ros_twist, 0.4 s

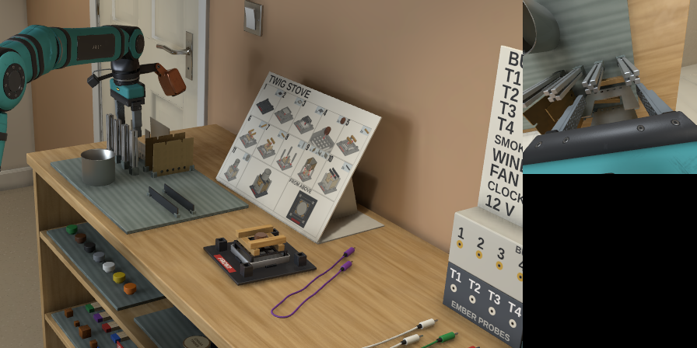R 781 239 95, 4 -2 -100, 33 94 -1, 90. Base. Camera -669 -1296 795, 74 56 -36, 62 -79 4

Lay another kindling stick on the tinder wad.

twist: {linear: {x: 0.001, y: 0.007, z: -0.050}, angular: {x: 0.00, y: 0.01, z: 0.00}}
gripper: {position: 0.090}
cmd_vel: {linear: {x: 0.000, y: 0.000}, angular: {z: 0.000}}
